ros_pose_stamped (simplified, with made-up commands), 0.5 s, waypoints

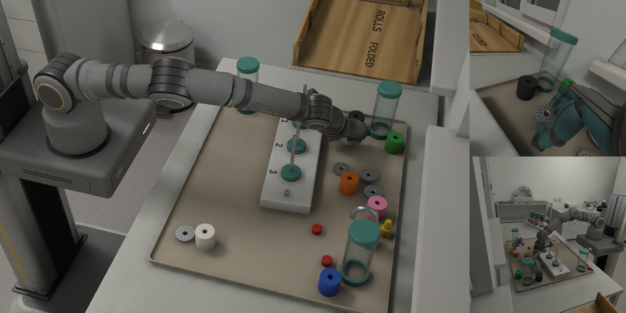R 662 219 22, -14 38 -91, 94 34 0, 22, tips 13 15 90, 14 62 91, 5 36 58. Base. Camera 687 -839 969, -20 68 -70, 96 28 0
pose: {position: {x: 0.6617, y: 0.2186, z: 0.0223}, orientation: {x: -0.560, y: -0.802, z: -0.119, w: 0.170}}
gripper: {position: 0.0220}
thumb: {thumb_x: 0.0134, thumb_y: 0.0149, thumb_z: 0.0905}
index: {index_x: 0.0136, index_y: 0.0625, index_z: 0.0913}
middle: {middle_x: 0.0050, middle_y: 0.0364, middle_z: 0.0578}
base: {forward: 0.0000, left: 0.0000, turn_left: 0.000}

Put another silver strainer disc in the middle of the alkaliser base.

pose: {position: {x: 0.6260, y: 0.1937, z: 0.1383}, orientation: {x: -0.580, y: -0.788, z: -0.123, w: 0.166}}
gripper: {position: 0.0073}
thumb: {thumb_x: 0.0135, thumb_y: 0.0183, thumb_z: 0.0894}
index: {index_x: 0.0147, index_y: 0.0585, index_z: 0.0898}
middle: {middle_x: 0.0050, middle_y: 0.0370, middle_z: 0.0551}
